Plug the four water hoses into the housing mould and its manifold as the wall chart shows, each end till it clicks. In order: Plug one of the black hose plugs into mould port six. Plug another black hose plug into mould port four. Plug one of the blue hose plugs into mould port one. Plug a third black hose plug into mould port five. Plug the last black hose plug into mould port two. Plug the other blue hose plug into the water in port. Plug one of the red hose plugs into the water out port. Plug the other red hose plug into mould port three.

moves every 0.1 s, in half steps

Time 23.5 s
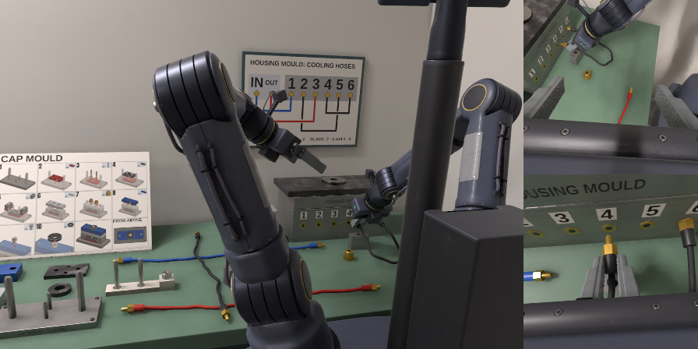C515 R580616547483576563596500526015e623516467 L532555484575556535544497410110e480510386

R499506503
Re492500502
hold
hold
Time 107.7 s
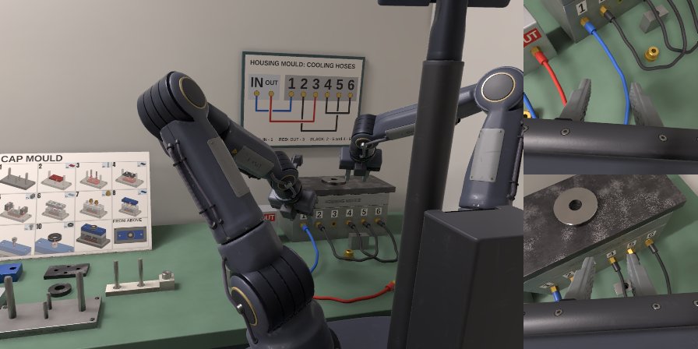C515 R576578547511570570599500485038e623510454 L535598504534572561587501451046e466518419

R559466560500512500500 L604522467500522500500
R559466560500514500500 L600524459500522500500
R562466561500514500500 L595528453499522498500
R559464560502512499500 L584528449499522498500
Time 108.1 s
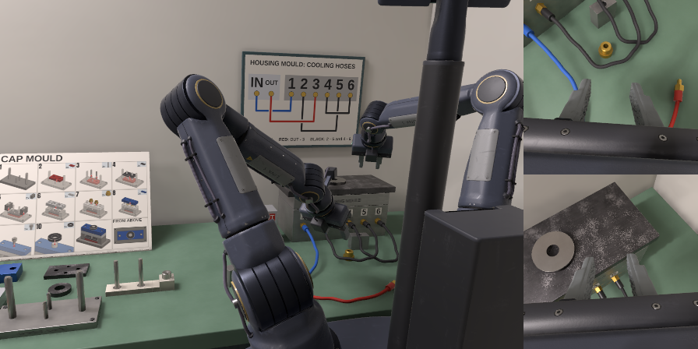C515 R590570561518571568597500475038e623511457 L557604496543572554578500437046e472519432

R559464560502512499500 L582530444500524500500e524520564
R554468554500512500500 L578532441500522500500e526526569
R546472547500510500500 L576530442500522500500e534528568
R536478534502508499500 L573530443500522500500
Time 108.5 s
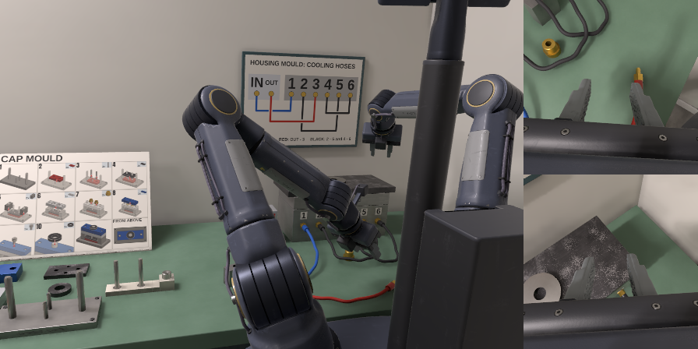C515 R601564573524571566594500467038e622514463 L574611483552572546566501425046e479524447

R523486520 L563526450500518500500
R509490509500502500500 L545518463500512500500
L526510476500508500500
R498498496 L512504488
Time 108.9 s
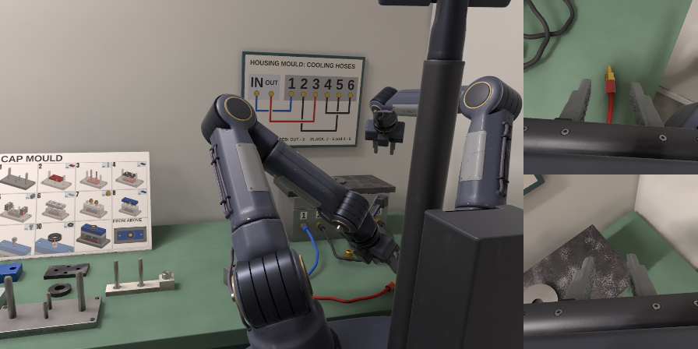C515 R603563575524571566594500466038e622515465 L583615477555572541559501420046e486528456

hold
hold
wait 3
R496498495 L496500497
hold
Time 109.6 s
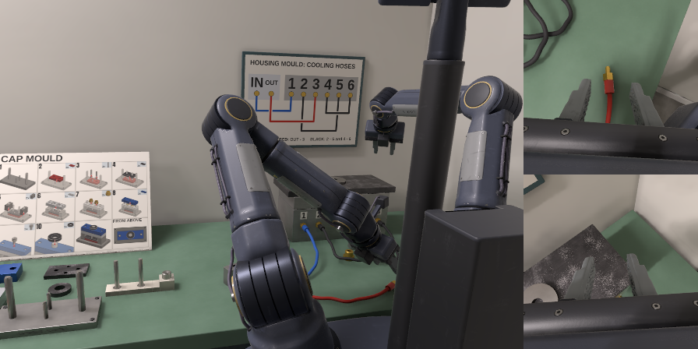C515 R603563575525571566594500466038e622515465 L583615477555572541559501420046e486529456

R496496497
hold
hold
L502504499500502500497
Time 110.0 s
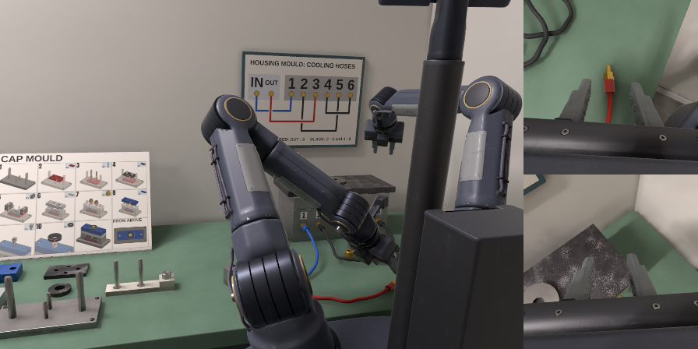C515 R603563575525571566594500466038e622515465 L583615477555572541559501420046e486529456

L505512502500502500492
L510522506
L513528509
L516534510498498501500
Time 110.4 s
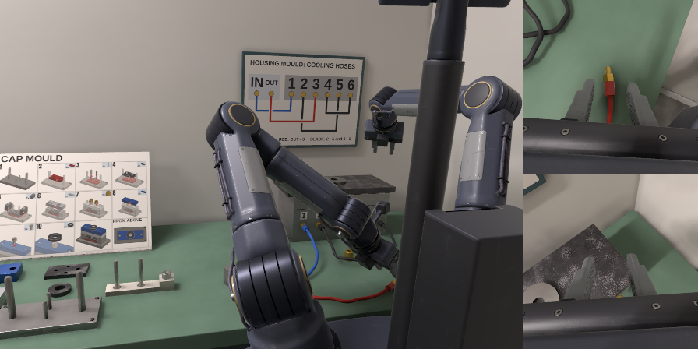C515 R603563575525571566594500466038e622515465 L585620478556572541559500419038e488533462

L515536508
L512534507
L508530503
L502524499
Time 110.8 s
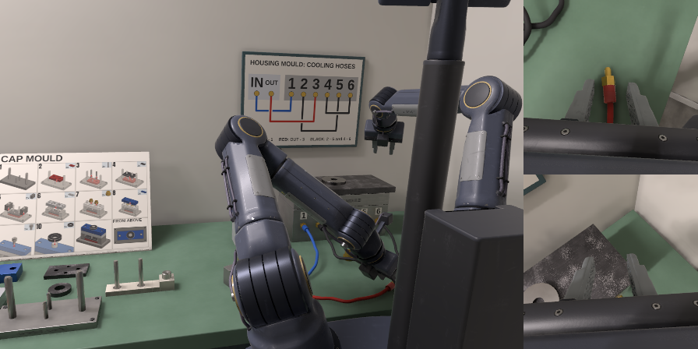C515 R603563575525571566594500466038e622515465 L588628480555573541559500419038e492541469

L499518498500500500500
L499514498
L499508498
hold
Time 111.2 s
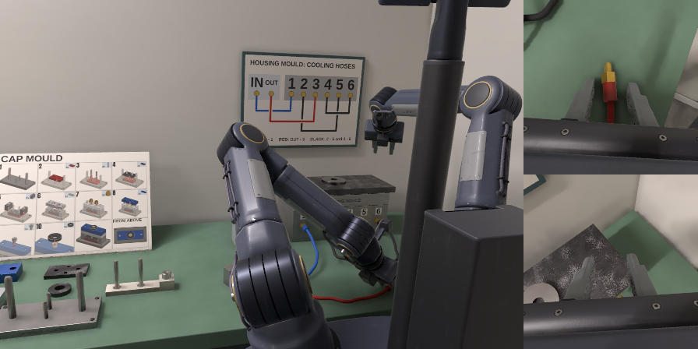C515 R603563575525571566594500466038e622515465 L588631480555573540559500419038e493544471

hold
L499500498500500500462
hold
L499498498
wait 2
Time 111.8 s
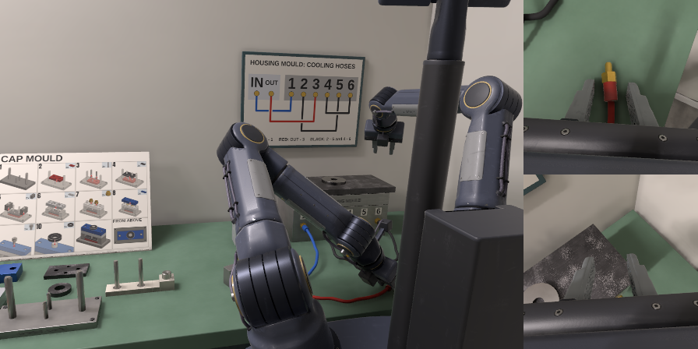C515 R603563575525571566594500466038e622515465 L588631480555573540559500419038e493544471

hold
hold
hold
hold
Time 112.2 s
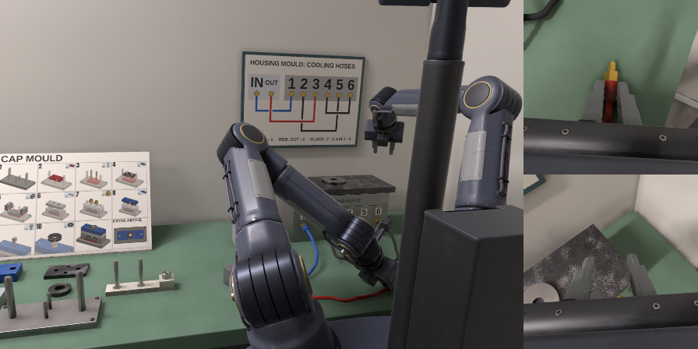C515 R603563575525571566594500466038e622515465 L588631480555573540559500419014e493544471

hold
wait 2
L499490498
L497478499500496500500
L496460502500488500500
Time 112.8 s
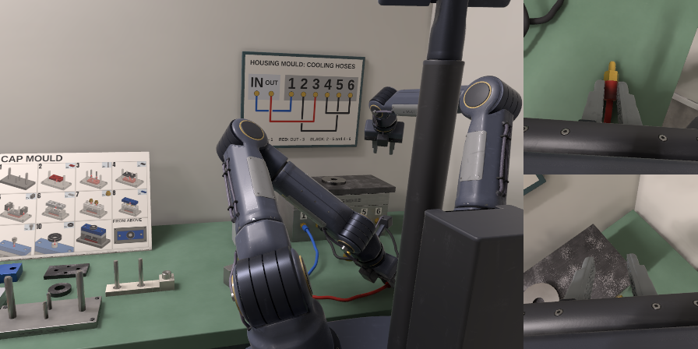C515 R603563575525571566594500466038e622515465 L588628481554573541561500421014e492542470

L496446506500480500500
L492436521500472500500e504452463
L486434540500466500500e500458462
L481436558500462500500e500464467
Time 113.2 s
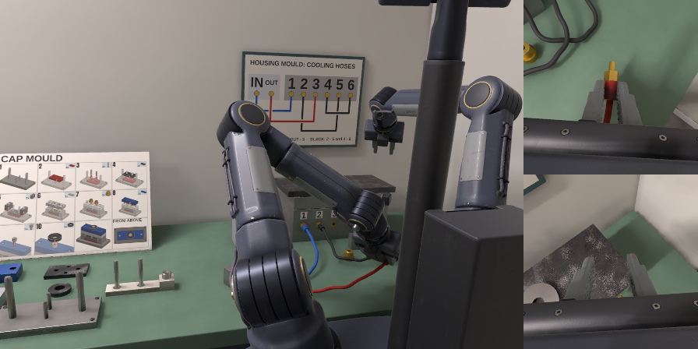C515 R603563575525571566594500466038e622515465 L586614487544573552577499437014e493532462

L478444570501462502500e502476477
L475458583501462502500
L471472589502462499500
L469484594502462499500
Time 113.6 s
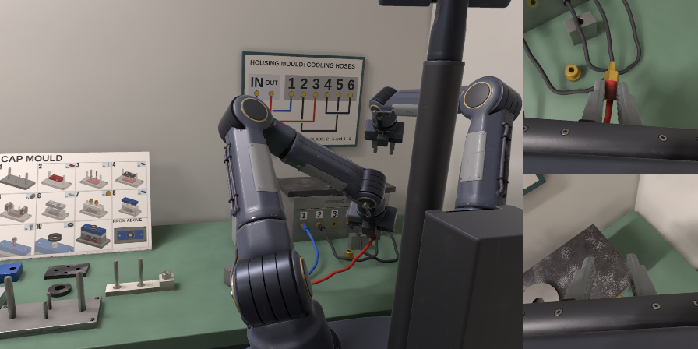C515 R603563575525571566594500466038e622515465 L580606506526573563592500461014e494529459

L468494597500462500500
L470502591500462500500
L470506591503462501500
L472512586503462501500
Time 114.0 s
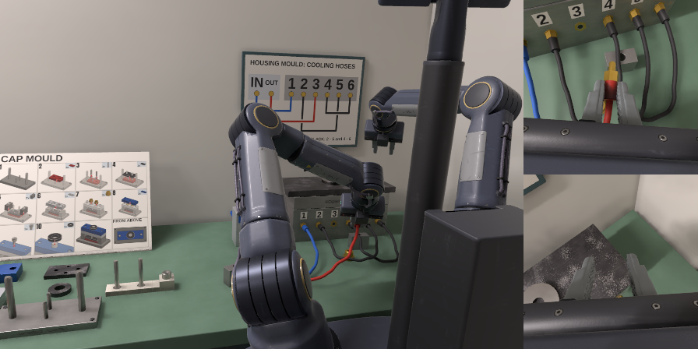C515 R603563575525571566594500466038e622515465 L573607527507574567599500489014e500533464

L471520580502462499500e534538535
L474530567502462499500
L479536554500464500500
L485536538501472502500
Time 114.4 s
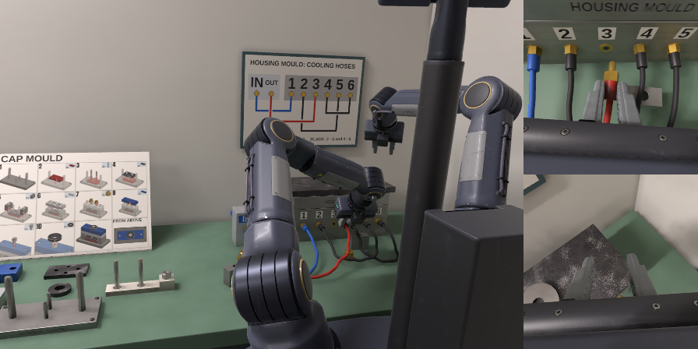C515 R603563575525571566594500466038e622515465 L569613540491574567599500514014e508541471

R498498496 L489534527503480501500
L491526518502488499500
L494516510500494500500
hold
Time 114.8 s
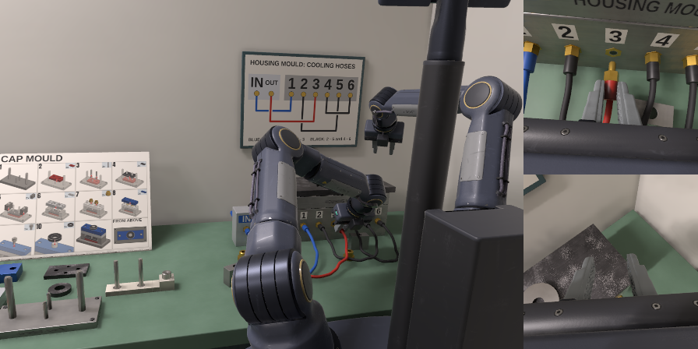C515 R603563575525571566594500466038e622515465 L567620545483573566597500525014e512546474

L499500498
hold
hold
L498498501
L497498504501500497500
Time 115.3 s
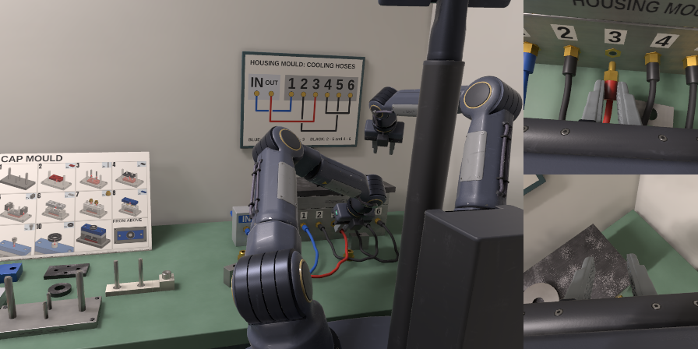C515 R603563575524571566594500466038e622515465 L567620546483573566597500525014e512546474

L496498506
L497496508
L497498508
L497498508
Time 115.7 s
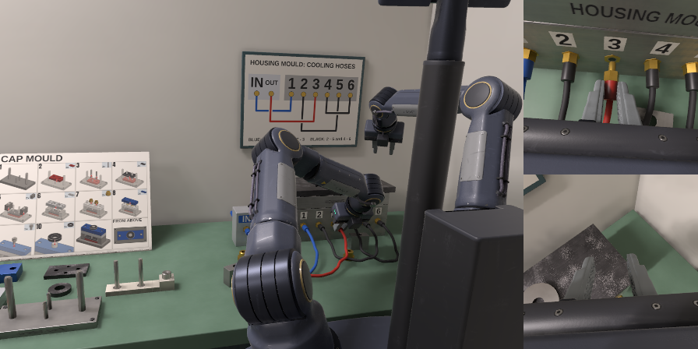C515 R603563575524571566594500466038e622515465 L566620548484573566597499525014e512547474

L495498509
L494498507
L494498507
L495496509
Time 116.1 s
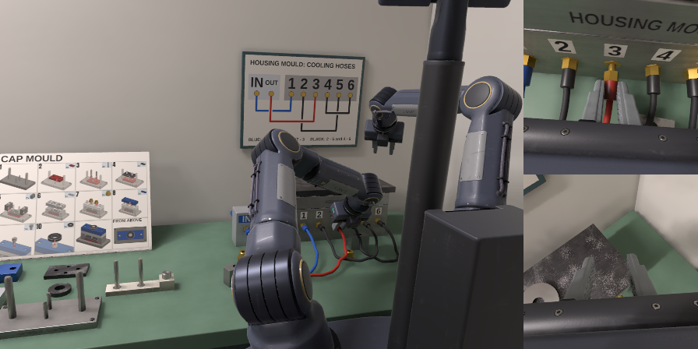C515 R603563574524571566594500466038e622515465 L566620550484574566597500525014e512548475

L496496511
L495496513
L496496515
L496496515
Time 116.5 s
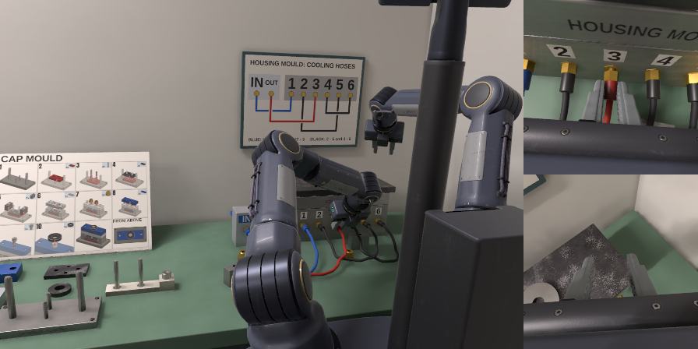C515 R603563574525571566594500466038e622515465 L565620551483574565597500525014e512549475

L493496519
L492498521504500500500
L493498523
hold
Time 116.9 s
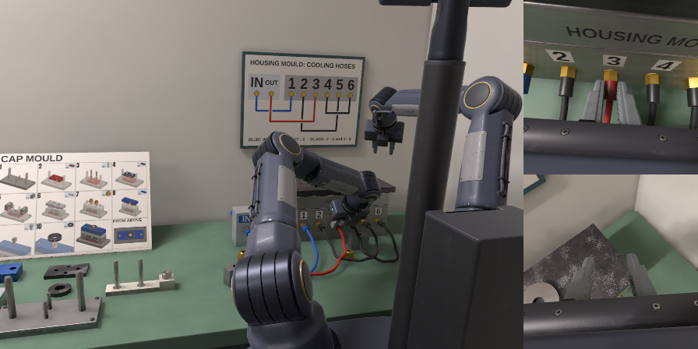C515 R603563574525571566594500466038e622515465 L565620552483574565597500526014e512549476

L495498513
L495498509
L496498506
L498498501
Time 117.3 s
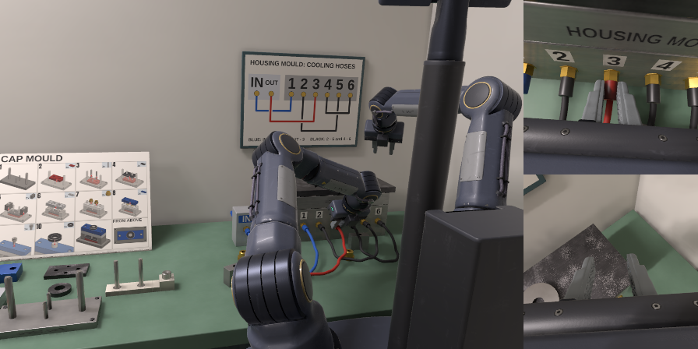C515 R603563575525571566594500466038e622515465 L565620552483574565597500526014e512549476

L499498498
L499496494
L500496491
hold
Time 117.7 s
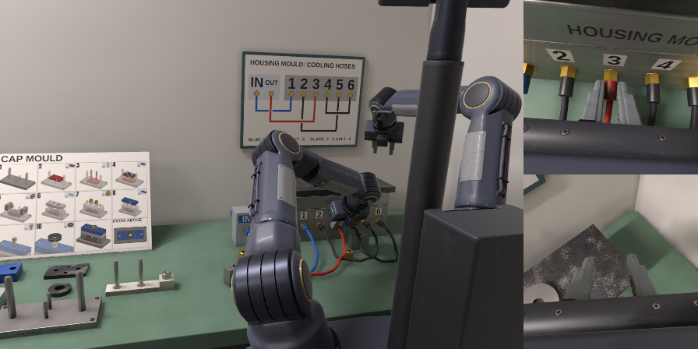C515 R603563575524571566594500466038e622515465 L565620552483573566597499525014e512548475

hold
L498496496
hold
hold
hold
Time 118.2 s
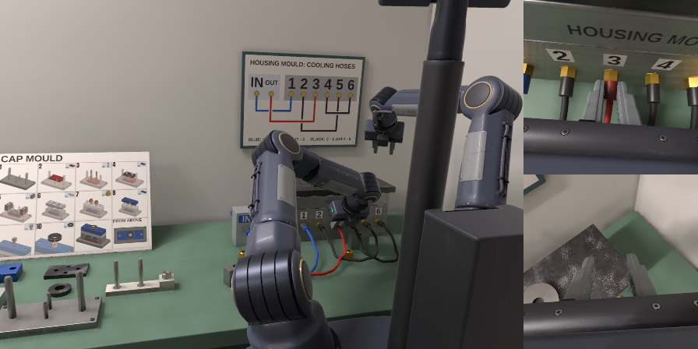C515 R603563575524571566594500466038e622515465 L565620552483573566597499525014e512548475

L498498496
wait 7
L499498498500500500516
hold
hold
hold
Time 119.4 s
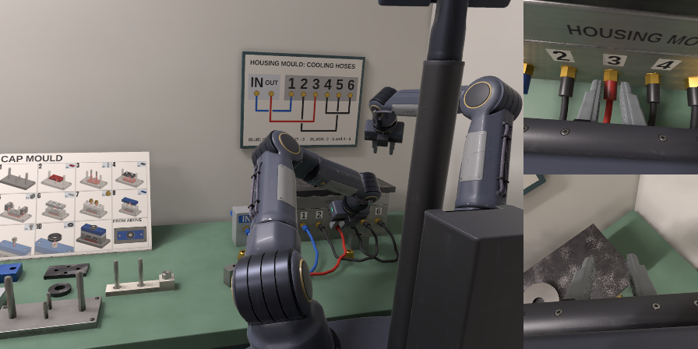C515 R603563575524571566594500466038e622515465 L565620552483573566597499525029e512549475

hold
hold
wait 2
L499490489
L502480481
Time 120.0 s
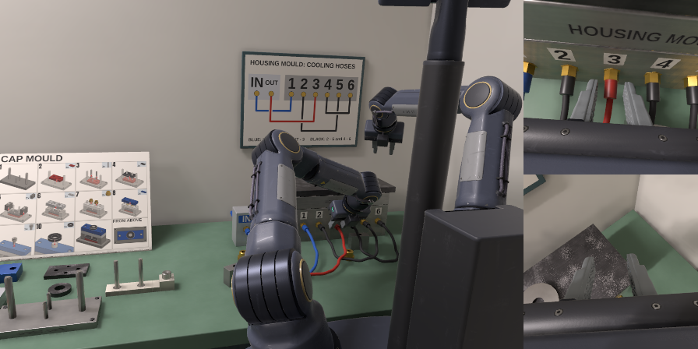C515 R603563575524571566594500466038e622515465 L565619552483573566597499525030e512548475

L506466475
L506456471500500500506
L502446462
L496440453500500500512
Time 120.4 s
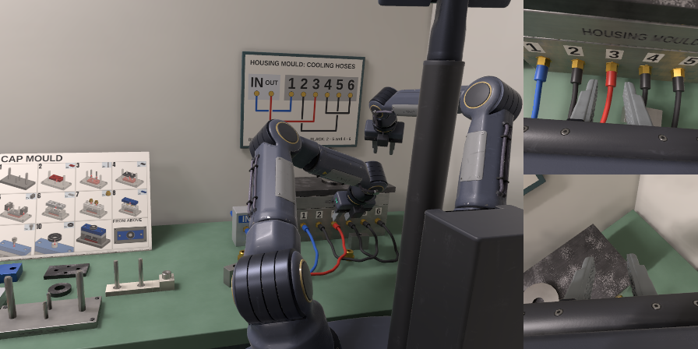C515 R603563575524571566594500466038e622515465 L566609544483573566597499525034e511542471

L488438446
L482440442500500500507
L475440439
L472442436
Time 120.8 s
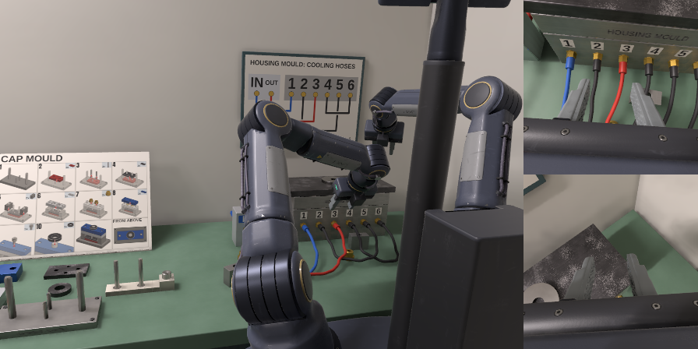C515 R603563575524571566594500466038e622515465 L562596532484573566597499525049e504531463

L473444438
L476450445
L482464462
L488476475
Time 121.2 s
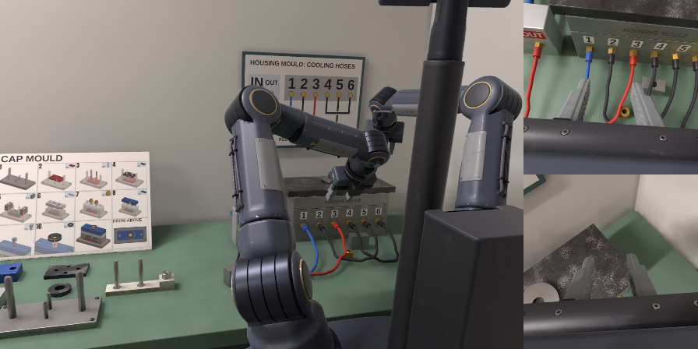C515 R603563574524571566594500466038e622515465 L558587522484573566597499525049e498524454

L494490487
hold
hold
hold
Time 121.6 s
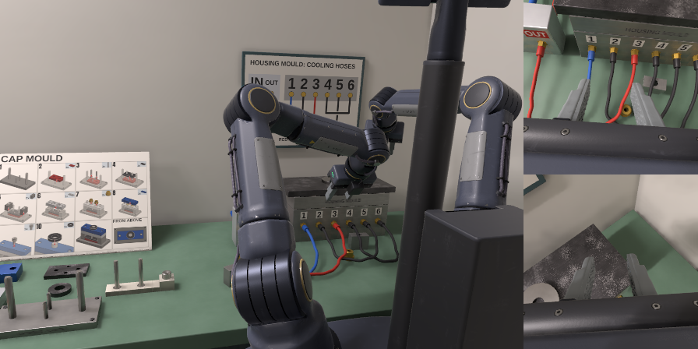C515 R603563575525571566594500466038e622515465 L558586521483573566597499525049e497523453

hold
L498498496
hold
hold
